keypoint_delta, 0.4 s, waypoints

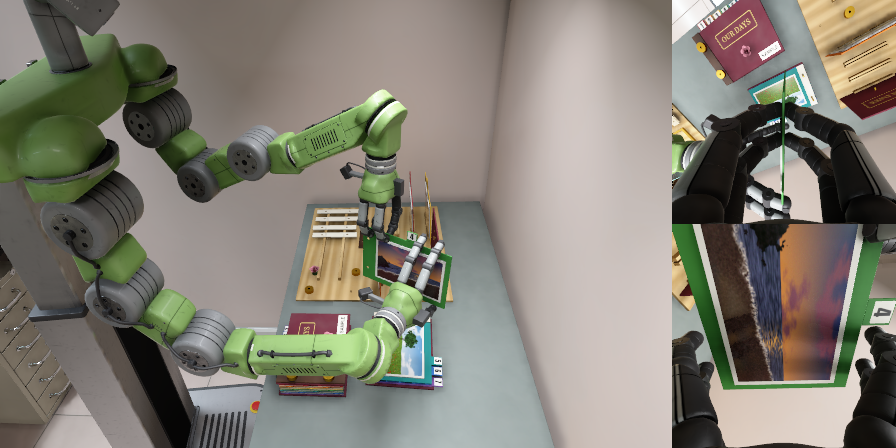R 145 659 737, 57 3 82, 4 -100 1, 126, tips 18 -86 139, 18 86 139, -18 85 140, -18 -86 139. L 50 590 798, -3 100 -4, 58 5 82, 0, tips 18 5 146, 18 -7 146, -18 -6 146, -18 6 146. Base. Camera 904, -4 57 82, 100 7 0

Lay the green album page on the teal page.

R500499500498497501500507502t500511506i500490506m500491506r500509506 L500500500500499500500500500t500487494i500518490m500517491r500481489 B500500500
